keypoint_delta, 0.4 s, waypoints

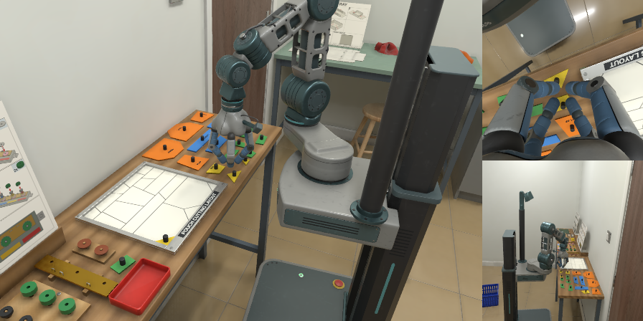R -11 564 925, 0 100 0, -100 0 -1, 21, tips 0 -20 157, 20 0 157, 0 20 157, -21 0 157. Base. Camera 634, 2 53 85, 100 -3 0

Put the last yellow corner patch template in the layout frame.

R542500585499501479501501524t500500500i500500500m500500500r500500500 B500500500
